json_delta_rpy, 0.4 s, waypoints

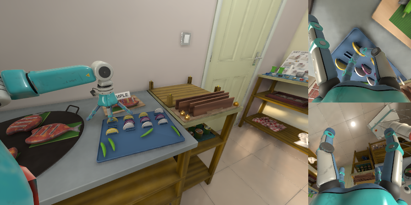R 301 -379 424, 0 0 -100, 0 100 0, 126, tips 0 -73 123, 72 0 123, 0 72 123, -72 0 123. L 355 493 32, 0 0 -100, 54 84 0, 6, tips 0 10 123, 95 0 110, 0 -10 123, -93 0 112. Base. Head 40 27. Camera 146 59 334, 68 57 -45, 64 -77 0

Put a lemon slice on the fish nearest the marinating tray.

{"right": {"position": {"x": -0.1, "y": -0.1, "z": 0.0}, "index": {"index_x": -0.1, "index_y": 0.0, "index_z": 0.0}}, "left": {"position": {"x": 0.5, "y": 0.1, "z": -4.1}, "rotation": {"roll": 0.0, "pitch": -0.1, "yaw": 0.0}, "grip": 0.00, "thumb": {"thumb_x": 0.0, "thumb_y": -5.1, "thumb_z": -2.1}, "middle": {"middle_x": 0.0, "middle_y": 8.5, "middle_z": -3.5}, "ring": {"ring_x": -2.8, "ring_y": 0.0, "ring_z": -2.2}}}
